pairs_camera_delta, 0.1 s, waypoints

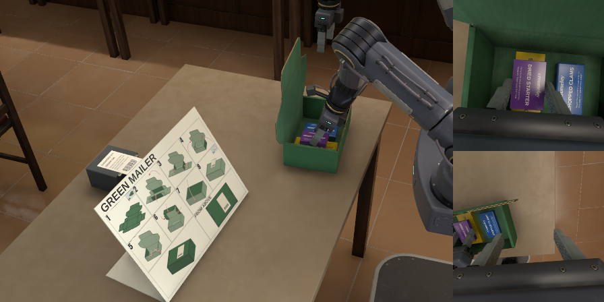R 314 -346 1700, 4 76 64, 44 -59 68, 82. L 274 -48 1634, -31 64 70, 32 -63 71, 53. Base. Camera 1093, -8 -77 -64

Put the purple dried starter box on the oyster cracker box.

R: position x=+0 y=+0 z=+0 rotation rx=+0.1 ry=+0.0 rz=+0.2 | L: position x=+2 y=+14 z=+11 rotation rx=+0.0 ry=-0.4 rz=+0.1 grip=-9 | base forward=+0 left=+0 turn_left=+0.1
